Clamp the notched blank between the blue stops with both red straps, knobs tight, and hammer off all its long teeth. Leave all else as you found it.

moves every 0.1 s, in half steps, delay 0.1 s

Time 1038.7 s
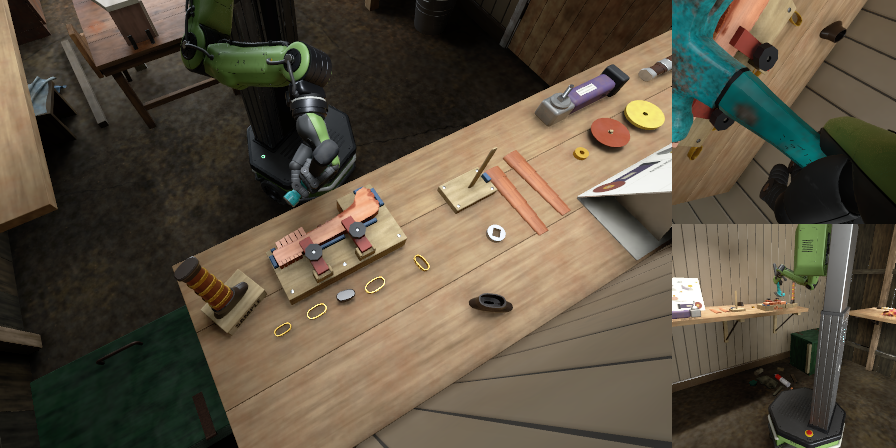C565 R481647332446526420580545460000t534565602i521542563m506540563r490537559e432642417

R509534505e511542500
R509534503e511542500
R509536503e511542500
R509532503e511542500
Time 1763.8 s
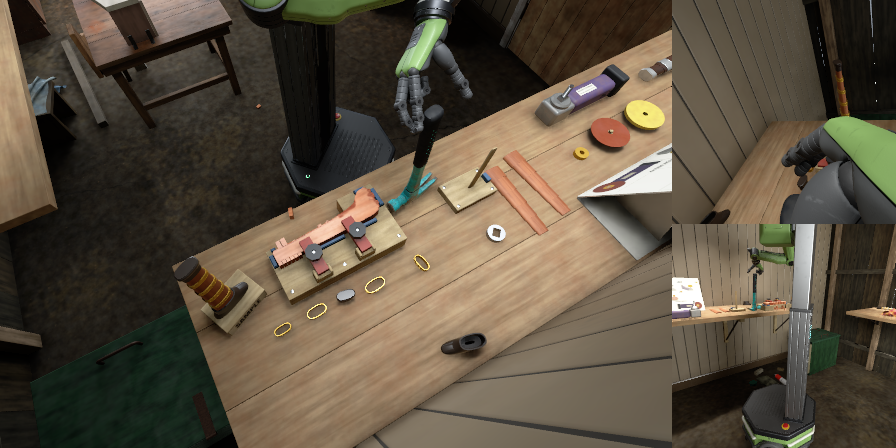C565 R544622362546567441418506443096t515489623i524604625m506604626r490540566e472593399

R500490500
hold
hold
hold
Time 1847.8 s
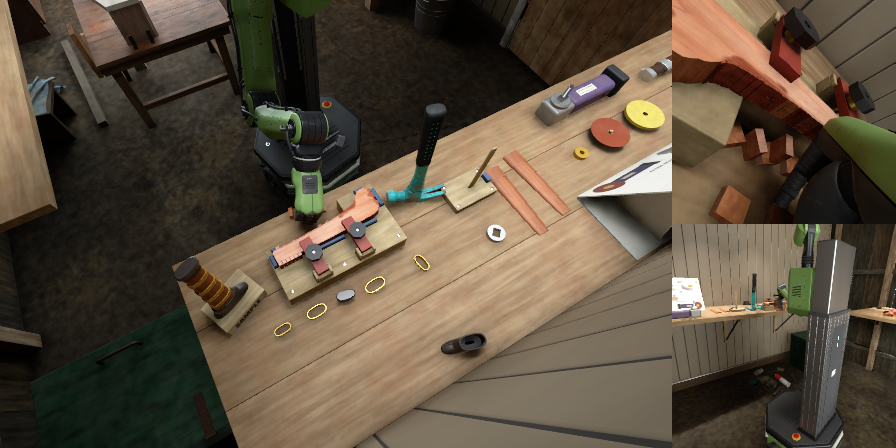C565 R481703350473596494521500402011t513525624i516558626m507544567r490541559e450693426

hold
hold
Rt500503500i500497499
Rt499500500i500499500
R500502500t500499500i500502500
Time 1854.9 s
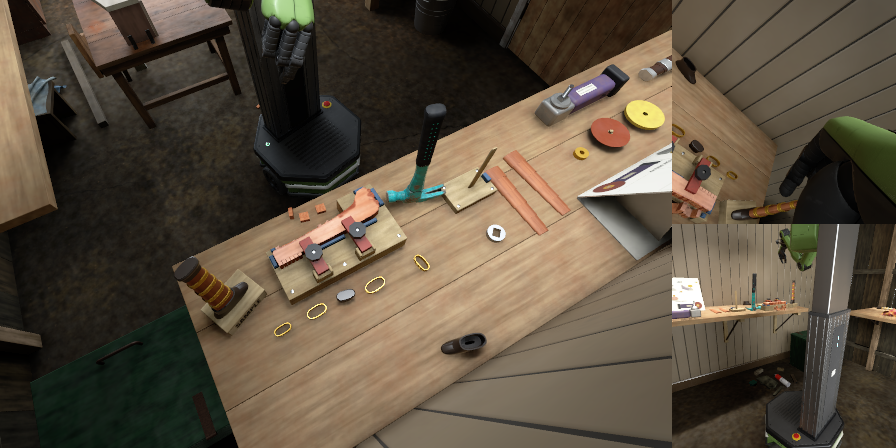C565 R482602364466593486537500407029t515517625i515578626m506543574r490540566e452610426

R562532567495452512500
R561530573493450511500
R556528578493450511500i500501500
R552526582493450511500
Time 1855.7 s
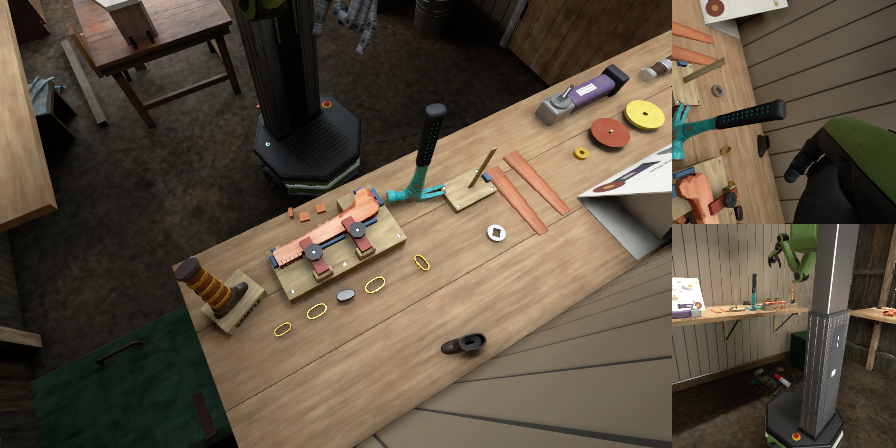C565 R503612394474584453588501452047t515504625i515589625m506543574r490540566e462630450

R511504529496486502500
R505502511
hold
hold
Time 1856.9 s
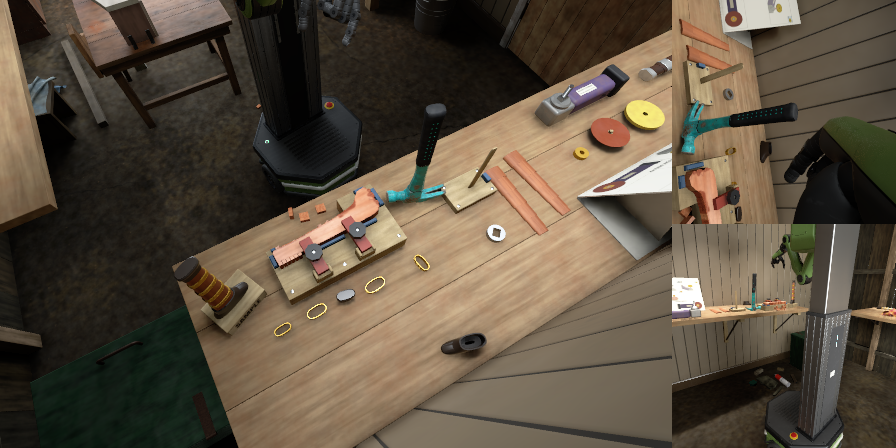C565 R490613395472582451587500451047t515504625i515589625m506543574r490540566e452632454

B500500436
R498500500 B500500429
B500500424
B500500421
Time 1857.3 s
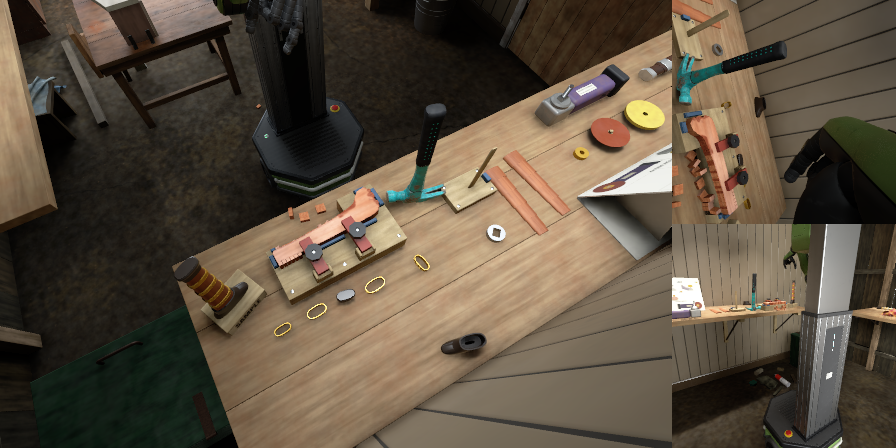C565 R467613393464582456578500437047t515504625i515589625m506543574r490540566e440632457

B500500419
B500500416
B500500415
B500500415
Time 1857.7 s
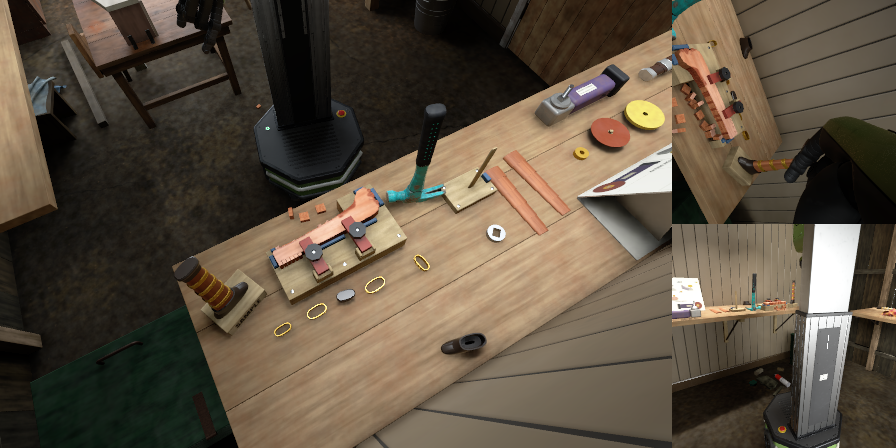C565 R433613397455582466561500421047t515504625i515589625m506543574r490540566e423632465

B500500417
B500500420
B500500424
B500500429
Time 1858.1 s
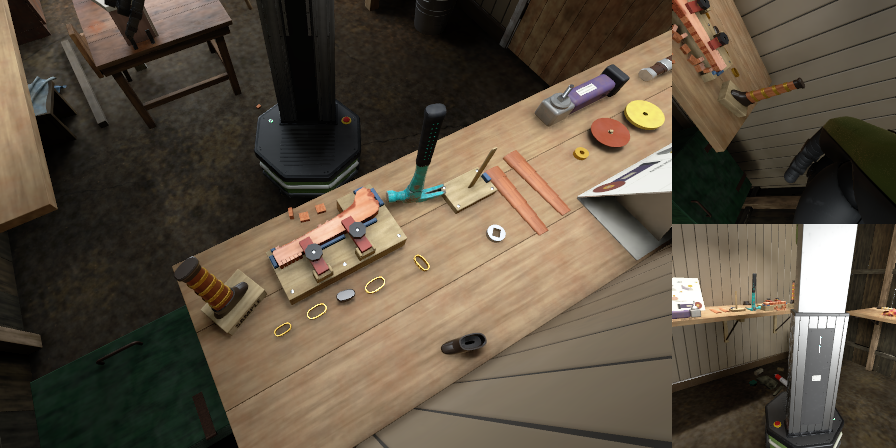C565 R397613410447582479537500407047t515504625i515589625m506543574r490540566e404632481

B500500435
B500500442
B500500449
B500500457
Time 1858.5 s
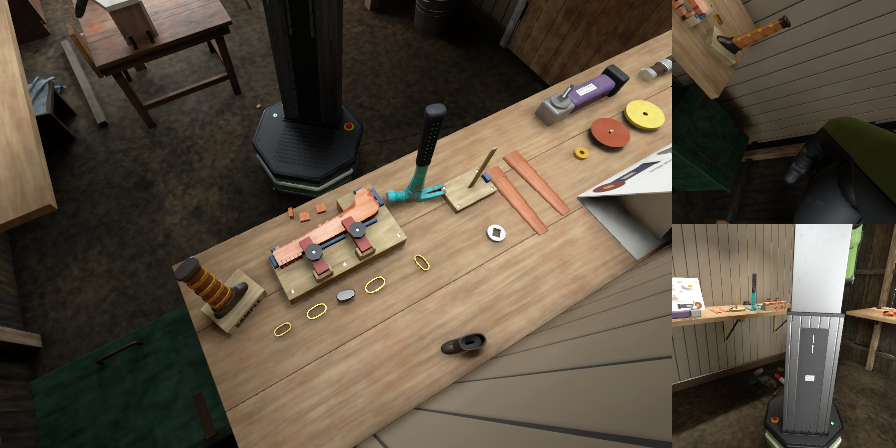C565 R378613423445582488522500402047t515504625i515589625m506543574r490540566e397632490

R501500498 B500500466
B500500475
B500500485
R501498498
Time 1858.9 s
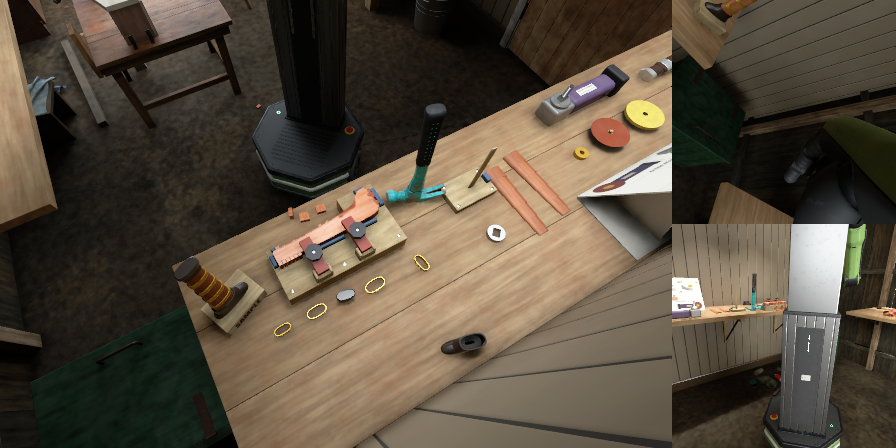C565 R366613433444582494511500401047t515504625i515589625m506543574r490540566e393632497

B507500499
R501500498 B517500500
B530500500
B541500500
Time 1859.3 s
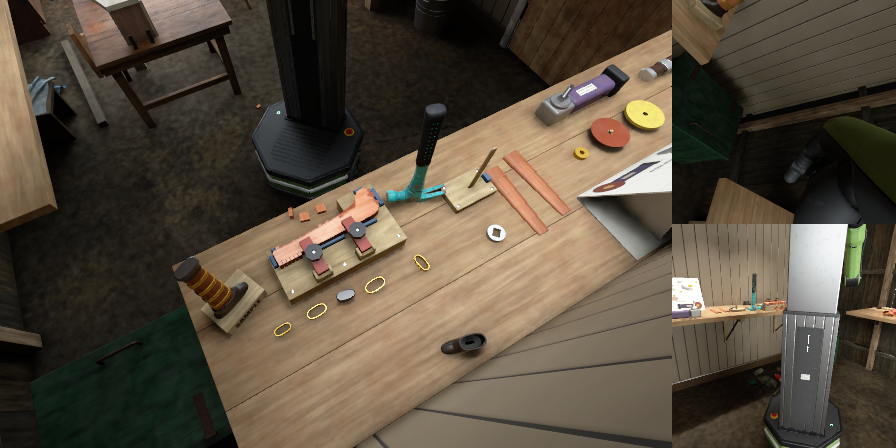C565 R365612432444582494510500401047t515504625i515589625m506543574r490540566e391632495

B550500500
B558500500
B563500500
B567500500
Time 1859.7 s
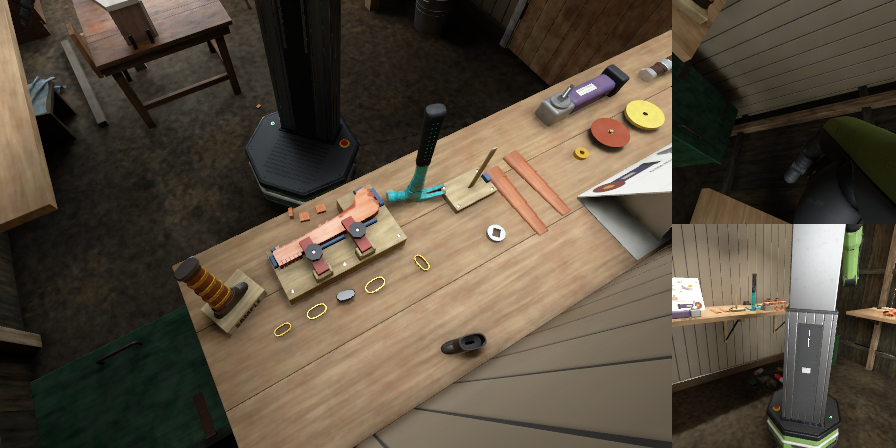C565 R357613409444582494510500401047t515504625i515589625m506543574r490540566e383632470

B569500499
B568500499
B565500499
B560500500
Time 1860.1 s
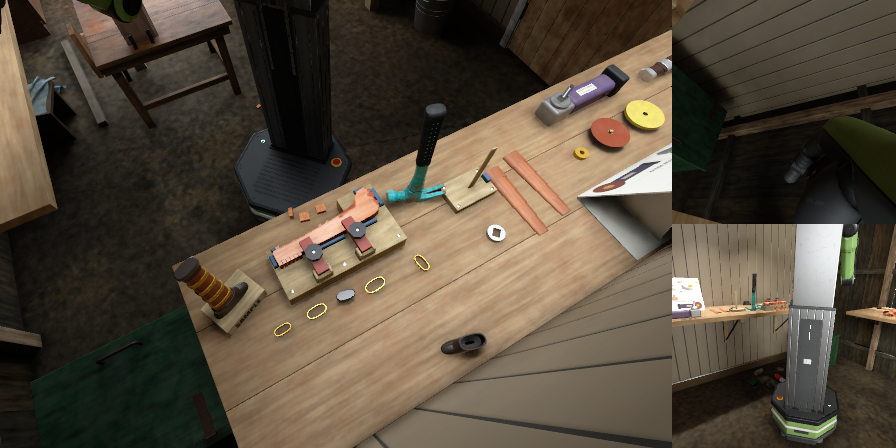C565 R347613382444583495510500401047t515504625i515589625m506543574r490540566e373632443

B553500500
B544500500
B534500499
B523500499
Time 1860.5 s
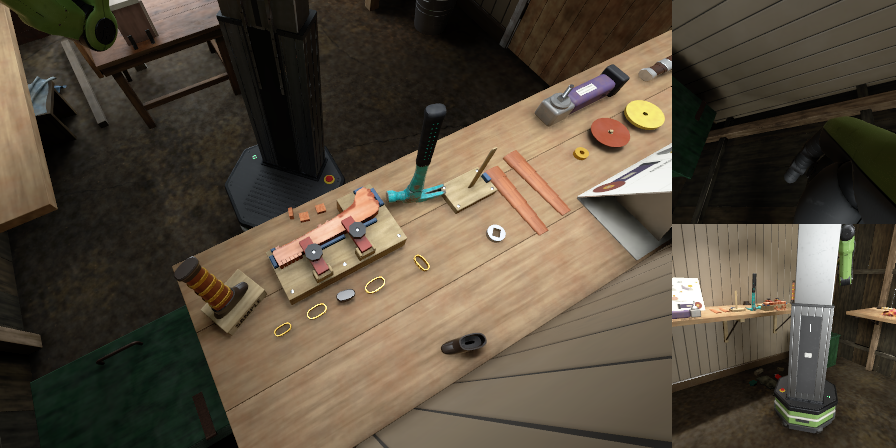C565 R340613364444583495510500400047t515504625i515589625m506543574r490540566e368632428

hold
B502500503
B499500508
B500500515
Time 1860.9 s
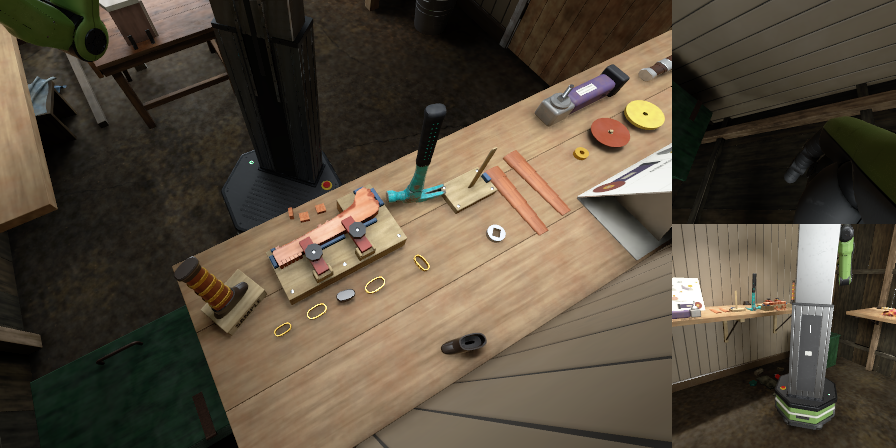C565 R339613358444582494510500401047t515504625i515589625m506543574r490540566e366632422

B500500522
B500500530
B500500536
B500500542
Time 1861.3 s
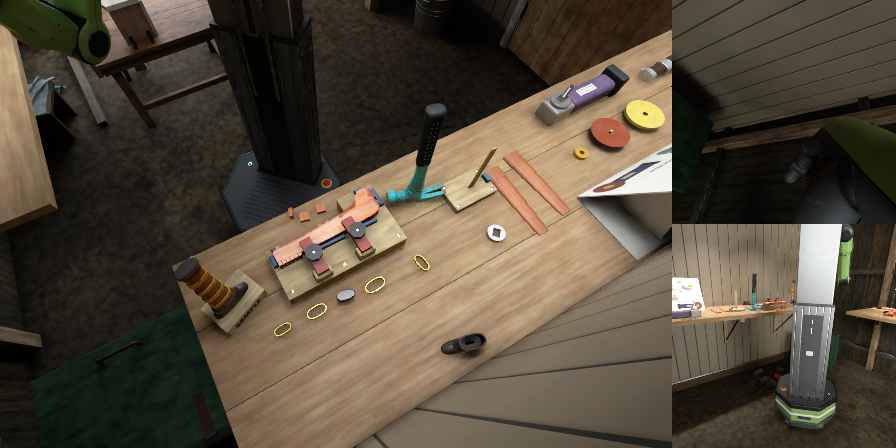C565 R346613351444583490517500401047t515504625i515589625m506543574r490540566e369632416

R504498501 B500500547
B500500553
R501500496500500500500 B500500559
B500500564
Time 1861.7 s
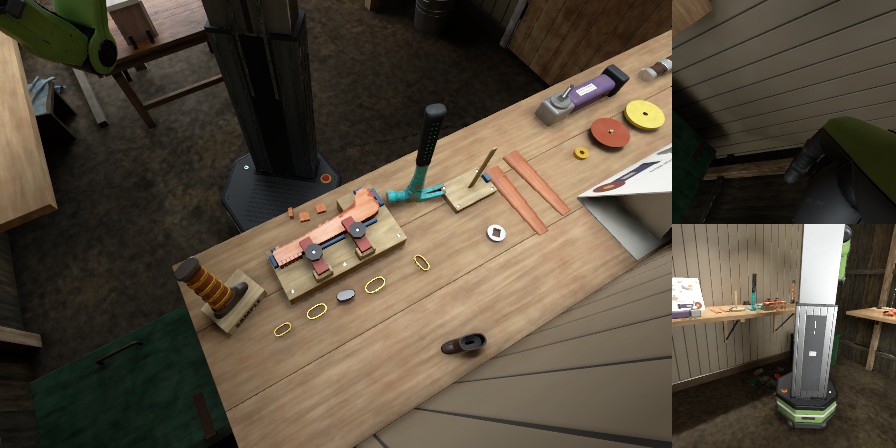C565 R363613340446583482531500405047t515504625i515589625m506543574r490540566e377632406

B500500568
B500500572
B500500576
B500500579
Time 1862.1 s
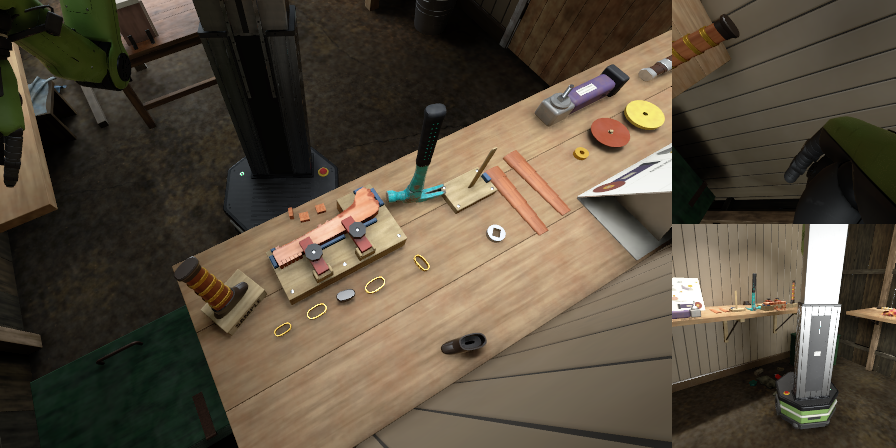C565 R389613327451583472550500413047t515504625i515589625m506543574r490540566e389632395

B500500582
R503500501 B500500585
B500500587
B500500588
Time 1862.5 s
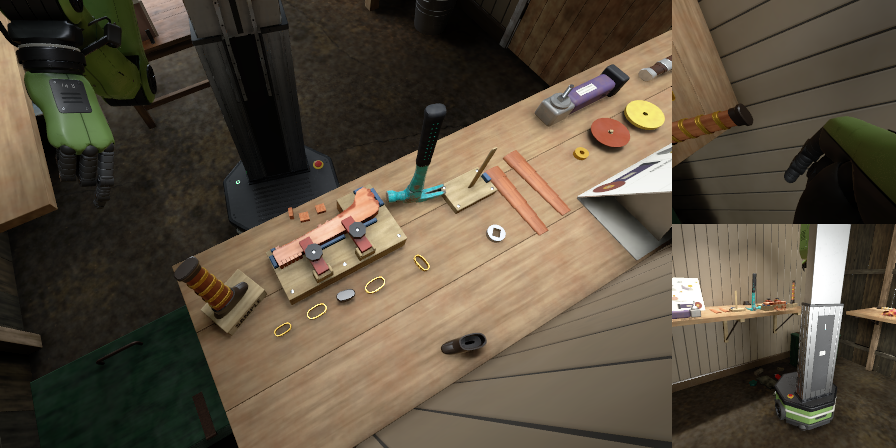C565 R422613318459583461569500428047t515504625i515589625m506543574r490540566e407632385

B500500588
B500500588
B500500588
B500500587
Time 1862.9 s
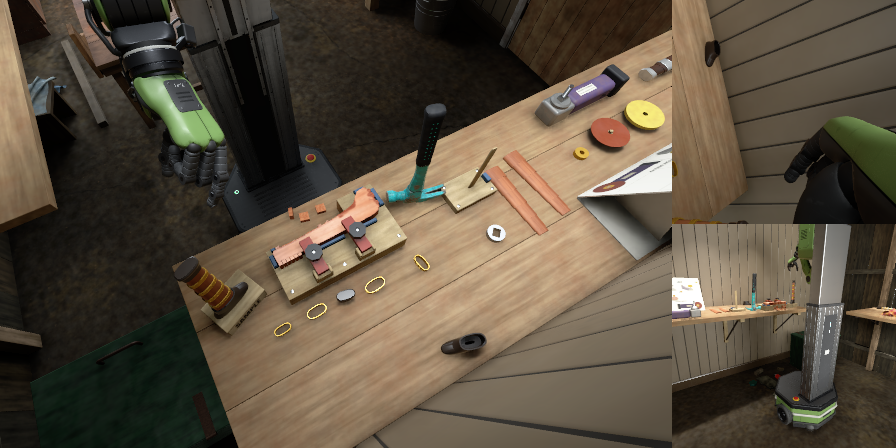C565 R459613319471583452585500448047t515504625i515589625m506543574r490540566e427632379

B500500586
B500500584
B500500581
B500500577
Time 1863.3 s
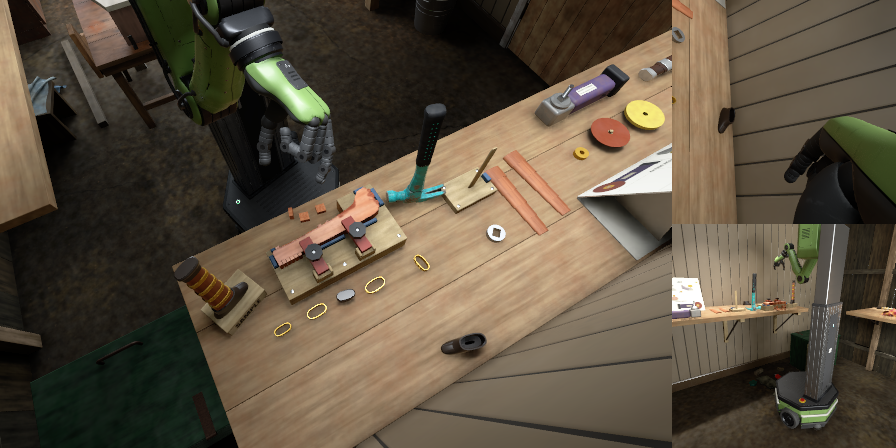C565 R493613328483583446595500470047t515504625i515589625m506543574r490540566e447632379

B500500574
B500500570
B500500566
B500500560
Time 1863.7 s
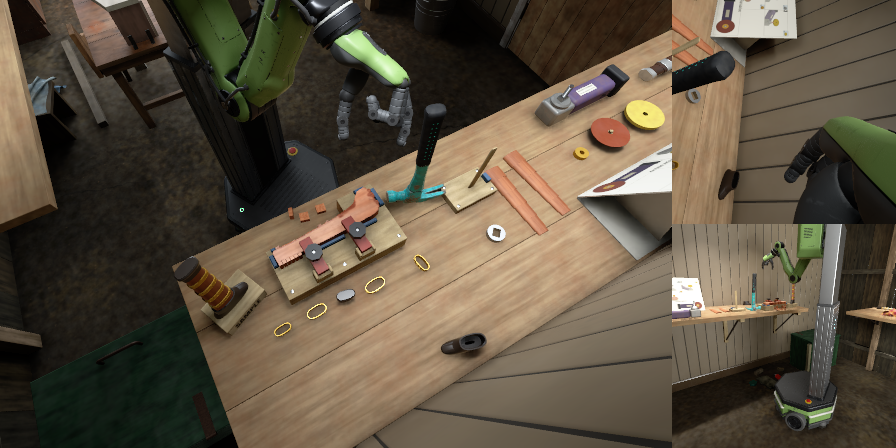C565 R517613341494583444599500489047t515504625i515589625m506543574r490540566e460632381

R498500499 B500500555
B500500549
B500500544
B500500538
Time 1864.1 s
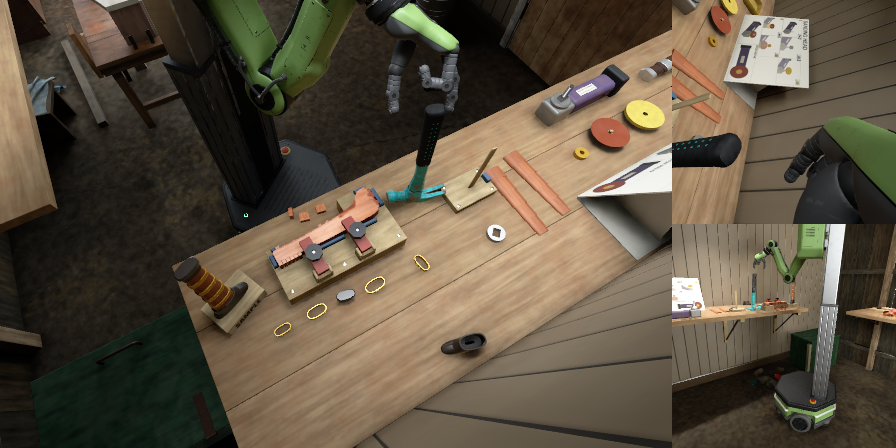C565 R535613355503583444600500505047t515504625i515589625m506543574r490540566e473632385

B500500531
B500500524
B500500517
R498500499 B500500511
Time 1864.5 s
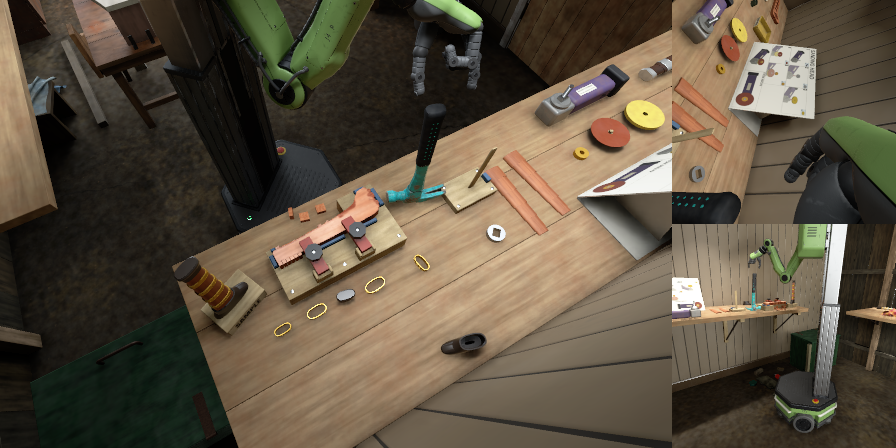C565 R545613365508582444599500514047t515504625i515589625m506543574r490540566e480632389

hold
hold
hold
R495518496500502500500t500504500i500496500 B500500500
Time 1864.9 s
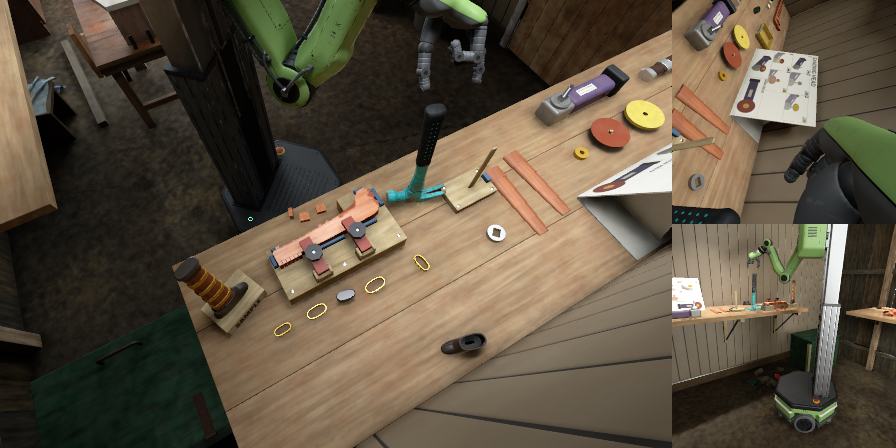C565 R546613367509582444599500516047t515504625i515589625m506543574r490540566e481632390

R492536494500504500500
R488548493500504500500
R488548493500504500500t500505500i500494500m500500499
R492542494t500501500i500499500m500501500
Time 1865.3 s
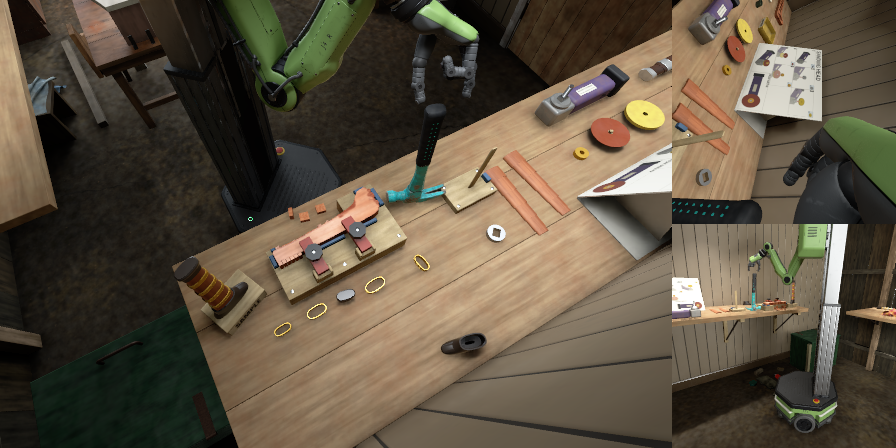C565 R545620365508583444599500514042t515508625i515585625m506543574r490540566e475635390

R498536499502502501500t500507500i500493500m500500499r500500499
R502532501t500499500i500503500m500500501r500501500
R502532501
R500530500501500498500r500500501
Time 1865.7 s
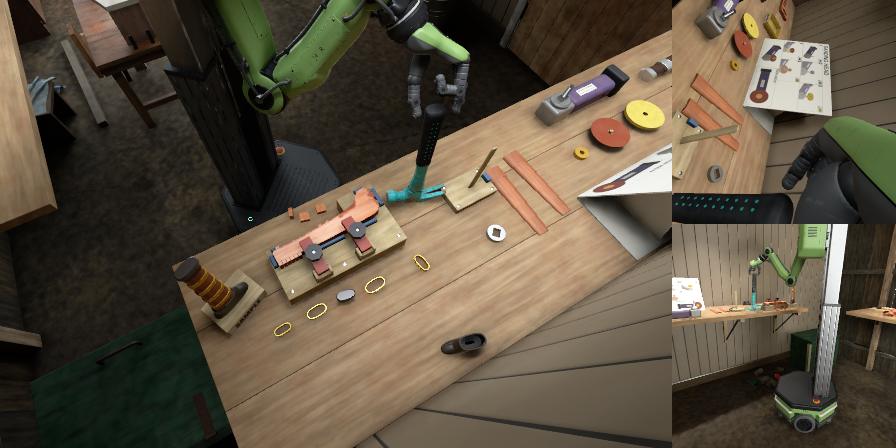C565 R544628365507583445599501513037t515511625i515582626m506543574r490540566e468637390

R499526502
R499516502
hold
hold
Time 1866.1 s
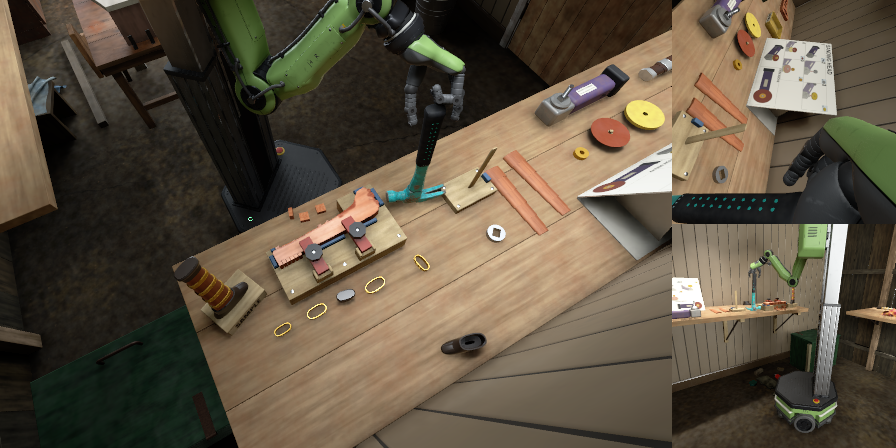C565 R544632365508583445599499513041t515509625i515585626m506543574r490540566e464639392

Rt500504500i500496500
hold
Rt500504500i500495500
Rt500503500i500495500
Rt500503500
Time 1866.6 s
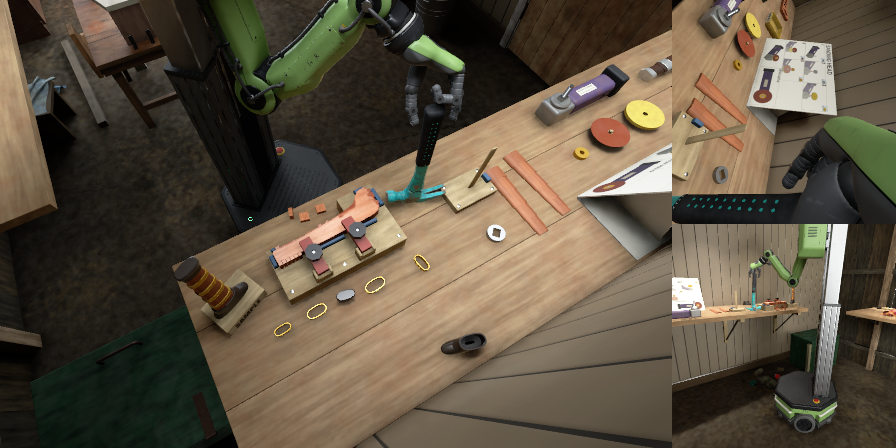C565 R544632365508583445599499513035t515512625i515581626m506543574r490540566e464639392

Rt500503500
Rt500503499i500496499m500501500r500500499
Rt501511498i501487498m500500498r500500497
Rt500501500i500501500m500500501r500500499
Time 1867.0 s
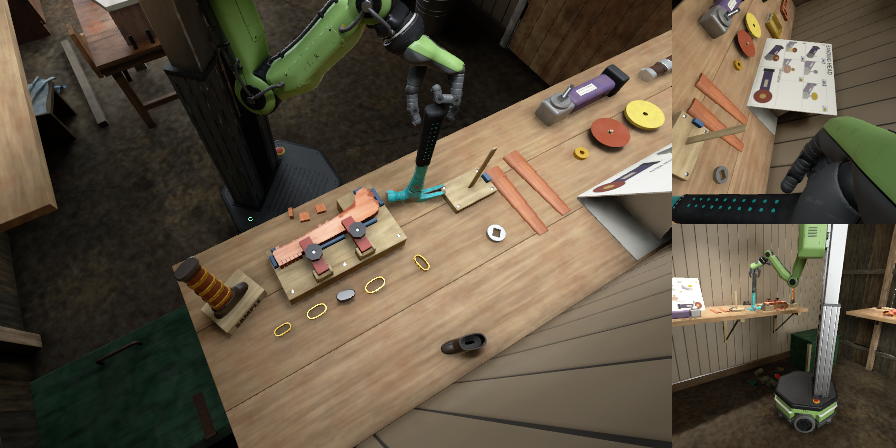C565 R544632365508583446599499513028t515517624i515575625m506544573r490540566e464639392

Rt500498501r500500501
Rt499496501
Rt500498500
Rm500500502
Rt500506500i500496500m500500501
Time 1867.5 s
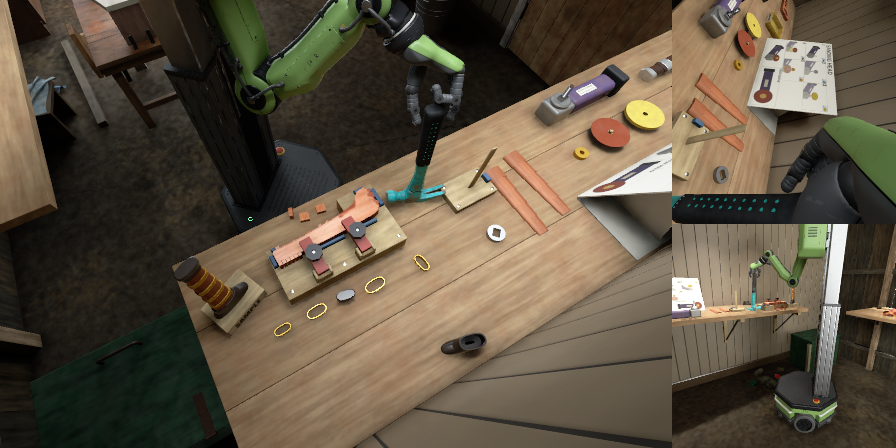C565 R544632365508583445599499513029t515516624i515577625m506543574r490540566e464639392

Rt500506500i500495500
Ri500495500
Rt500499500i500495500
Rt500499500i500496500
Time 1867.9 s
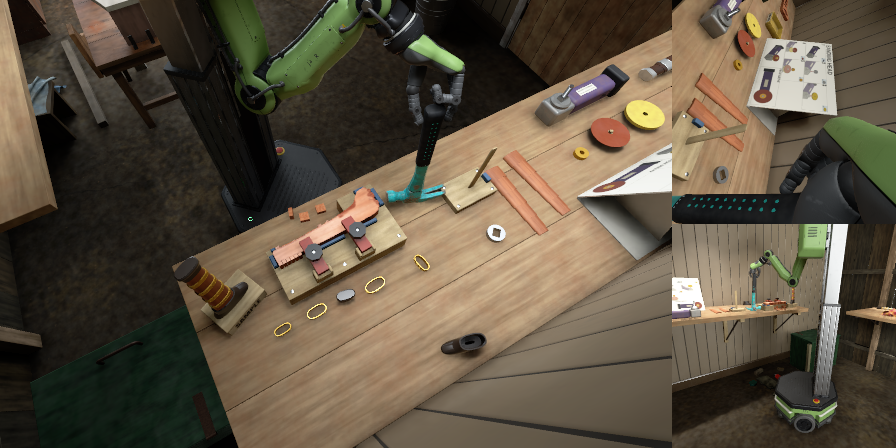C565 R544632365508583446599499513022t515520625i515572625m506543574r490540566e464639392

Ri500495500
Ri499495500
Rt500506499i500495499m500501500
Rt501516497i502487496m500501498r500500497
Rt502525494i503478493m500500497
Rt502519496i503484495m500500497r500500497
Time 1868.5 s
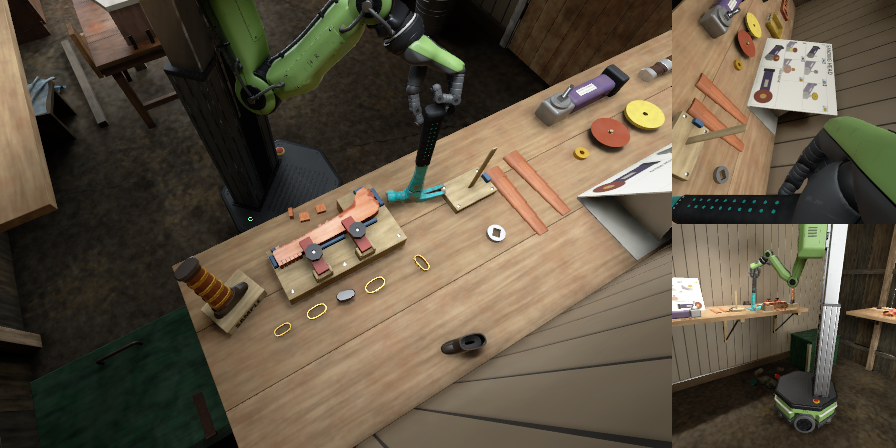C565 R544632365508584446599500513020t515521624i515568625m506544572r490540564e464639392

Rt502518496m500500497r500500497
Rt501514497i502488497m500500497r500500497
Rt501516496i501485496m500500497r500500497
Rt501519496i501483495m500500497r500500497
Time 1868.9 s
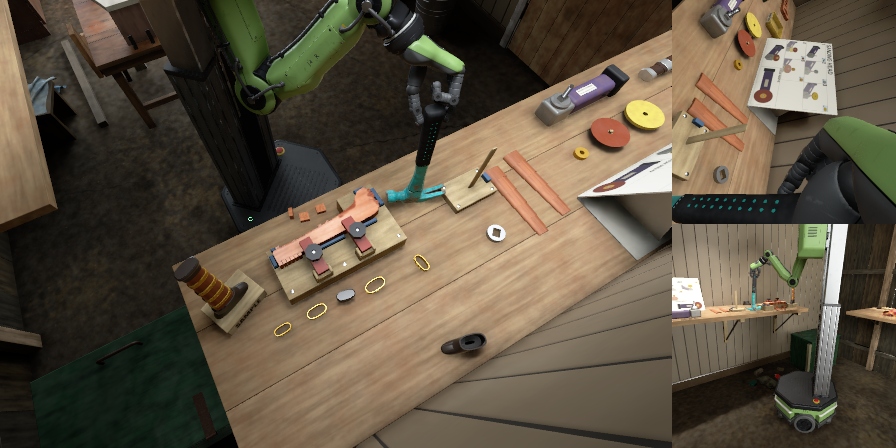C565 R544632365508583445599500513019t515522624i515568625m506544567r490540559e464639392

Rt501511498i501490498m500500497
Rt501510498m500500497r500501498
Rm500500497r500501498
R503494500m500501498
R503490500
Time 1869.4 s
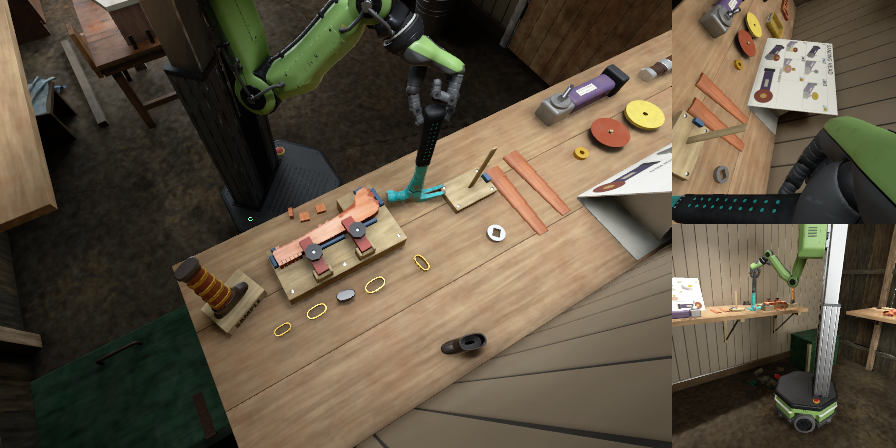C565 R544632365507584446599500513020t515522624i515569625m506544563r490541557e464639392

R504486501r500501499
R502482501500500500500t500513497i502487496
Rt499516496i502485495r500502499
Rt499519496i502483495
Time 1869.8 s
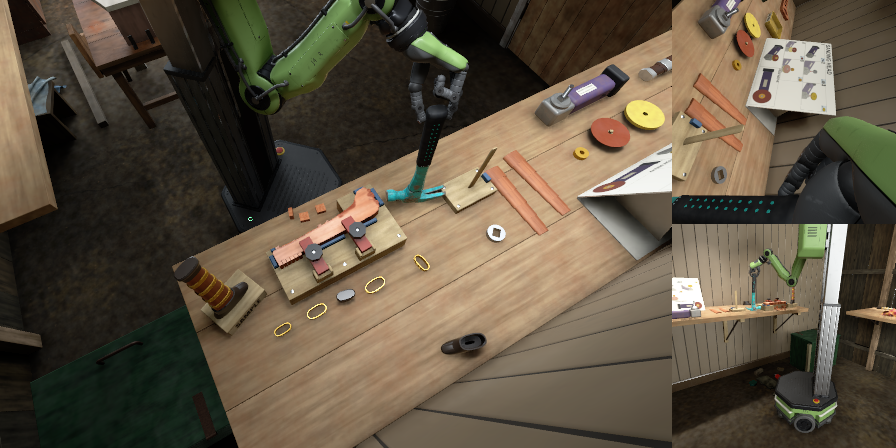C565 R544630365507584446599500513019t517522624i516568625m506545563r490543556e466638391

R499494502t499521494i502481494
Rt500523493i503478493
R500494503t500526492i504475491
R503486502t501527491i505473490
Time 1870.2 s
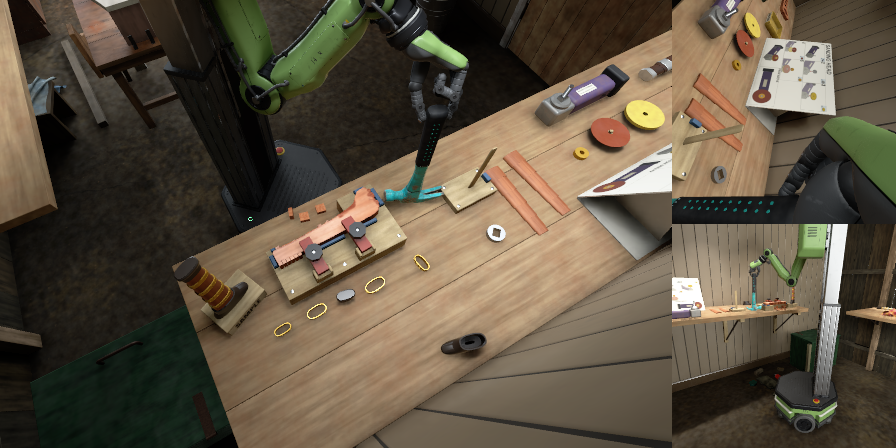C565 R544630365507584446599500513018t516523624i515568625m506545563r490544555e466638391

R506474502
R506468502t500527491
R505468504
R503478502
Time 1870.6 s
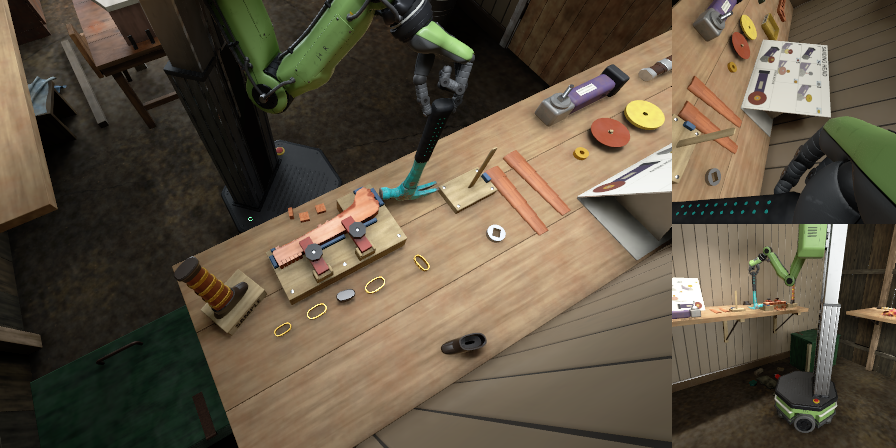C565 R546625365507584446599500513018t516524624i520568625m506545563r490544555e471636391

hold
R499496502
Rt502527491
R500494500
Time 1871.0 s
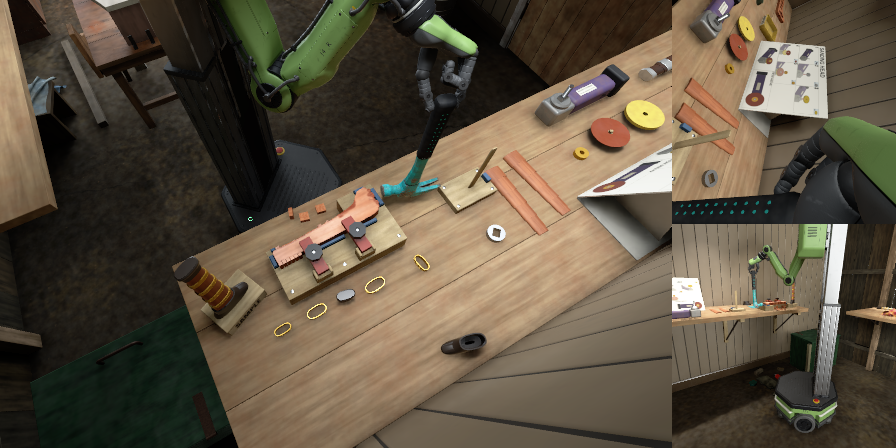C565 R546624365507584446599500513018t516524624i520568625m506545563r490544555e472636391

R508486493499502502500
R515478484500504500500
R521474476502508501500t503527491i500472489
R525476471503510500500
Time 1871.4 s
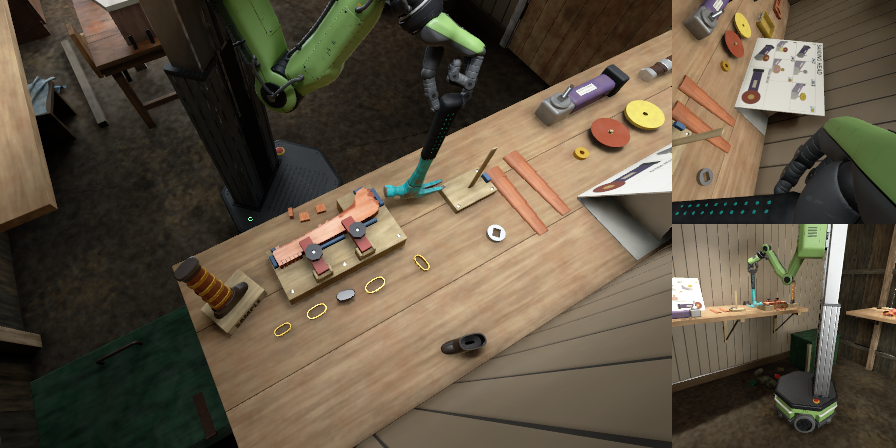C565 R549621362505584446599500510018t516524624i520568625m506545563r490544555e476633388

R527480463506516499500
R529486454507520501500
R531490448510524500500
R529492447510524500500
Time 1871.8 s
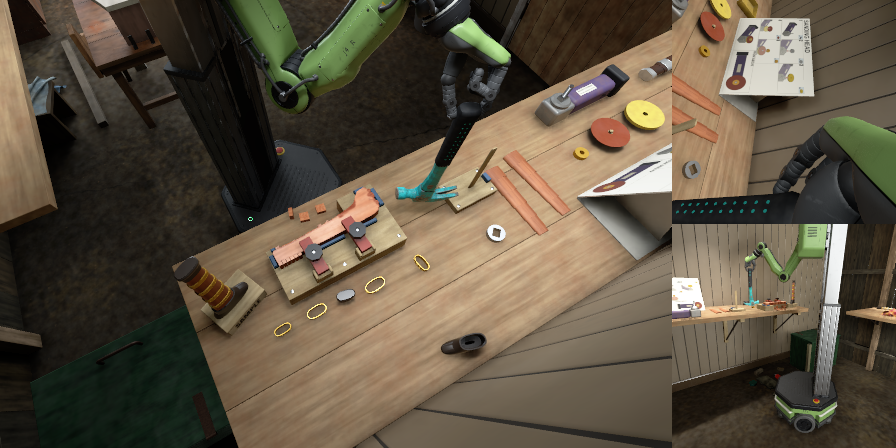C565 R555619353498587451600500497018t517523624i521568625m506545563r490544555e483628382

R527490447511526499500t503527491
R524490447511526499500
R520492449511526496500
R516494451511526496500
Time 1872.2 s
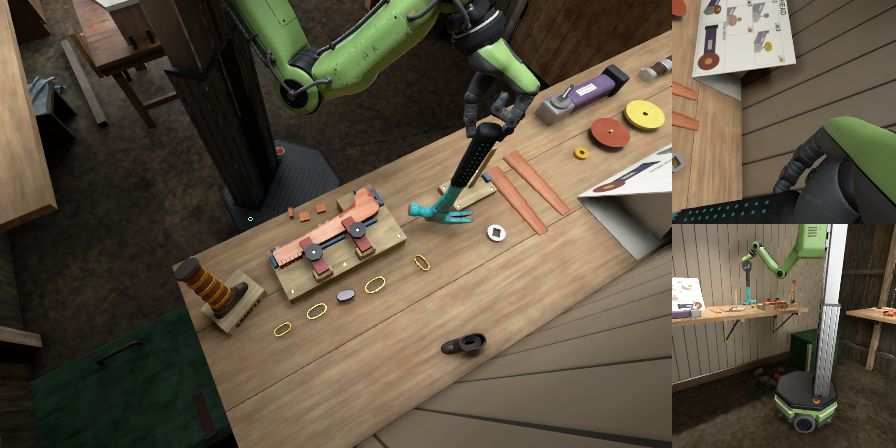C565 R560619342490591459598500478018t518523624i521568625m506545563r490544555e488621375

R513494452511528496500
R510492452511526496500
R507492452509526495500t504527491
R504494452509526495500
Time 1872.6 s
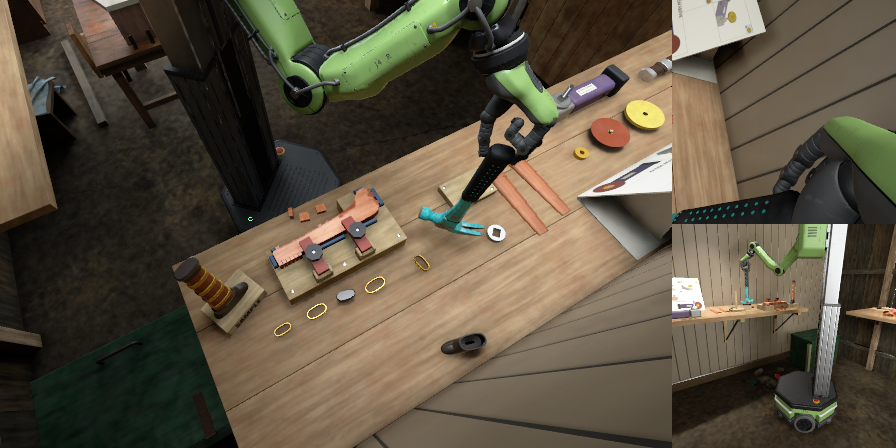C565 R563619331486594469591500459018t518523624i521567625m506545563r490544555e490615370

R501494450509528495500
R497494449509528495500
R489494446507528495500
R482494445505526497500
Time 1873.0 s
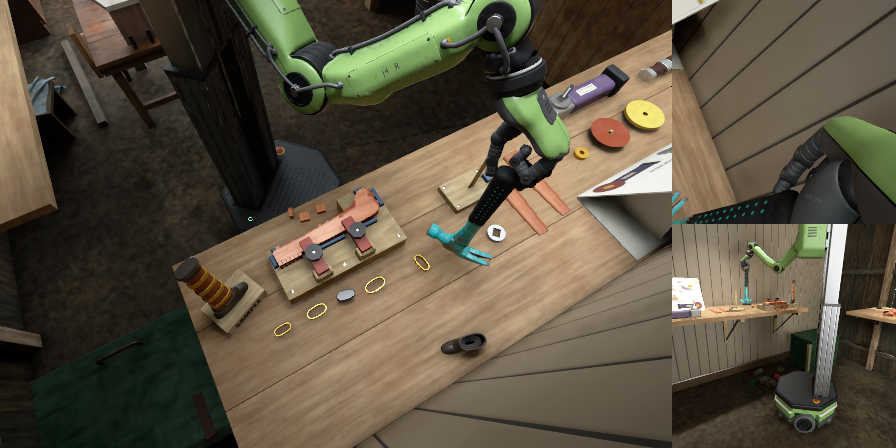C565 R562619320484596478581500442018t520523624i521567625m506545563r490544555e491610365

R477494446504526498500
R474494449502526497500
R473494448502524497500
R473496448502524497500
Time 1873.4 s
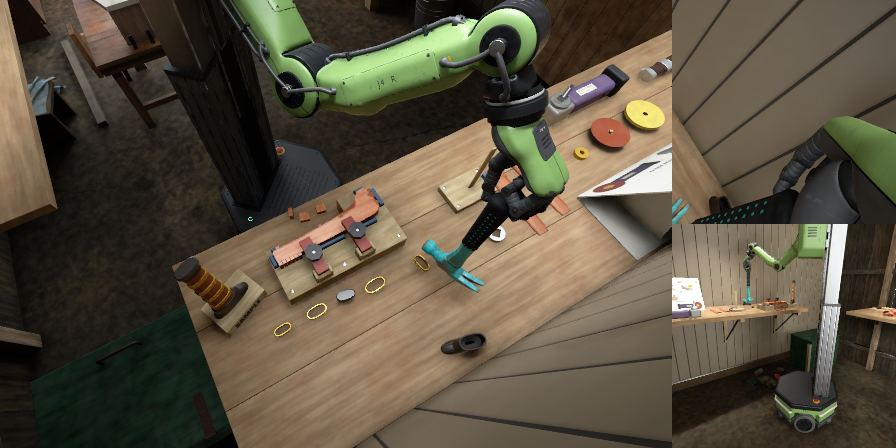C565 R557619309482597484569501428018t520523624i521567625m506545563r490544555e489606359

R474498452502522497500
R476500456500518497500
R477500459500516497500
R478502460501514498500
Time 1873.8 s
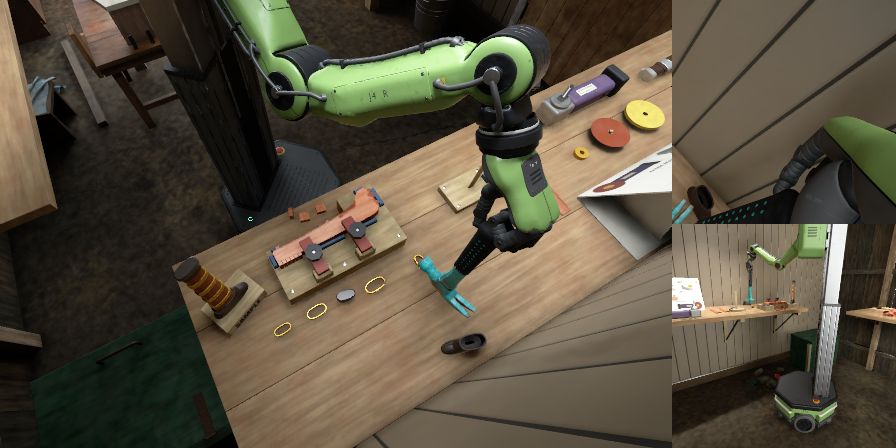C565 R552620300482598487560500420018t520523624i521567625m506545563r490544555e487604356

R480502461501514498500
R480504464501514498500
R482508468498512499500
R484512475498508499500
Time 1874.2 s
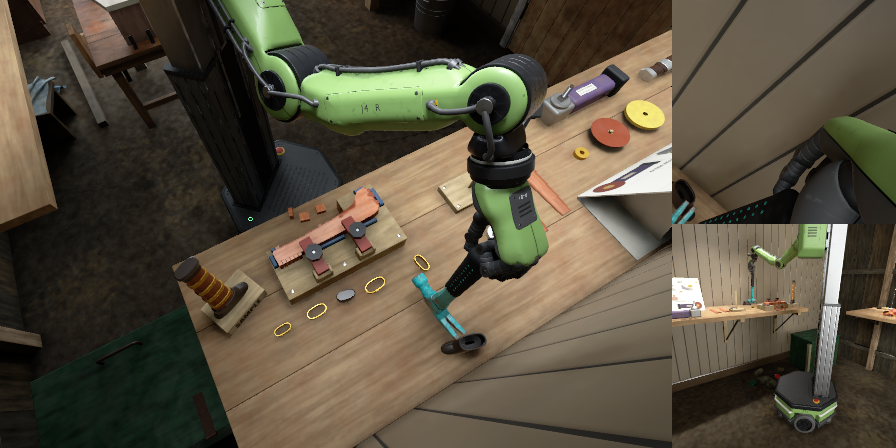C565 R548622291482598490550500414018t520523624i521567625m506545563r490544555e485601352

R488516486
R492516497
R496508502
R500498503500500500500
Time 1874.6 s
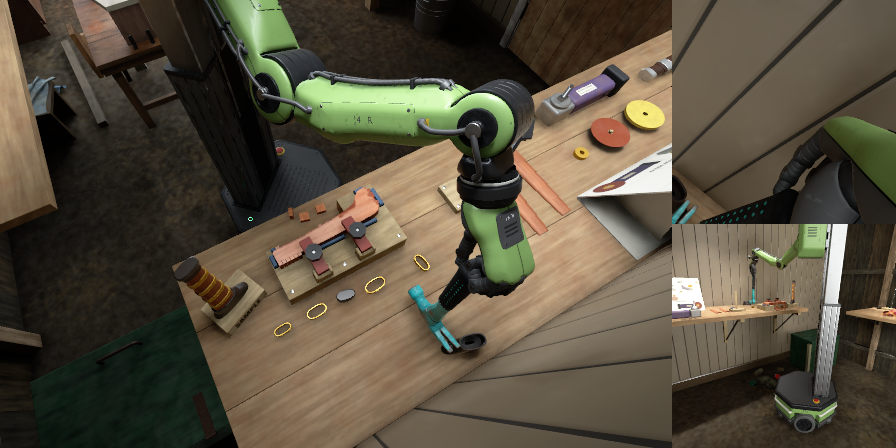C565 R546626288481598489549500413018t520523624i521567625m506545563r490544555e483602352

hold
hold
hold
hold
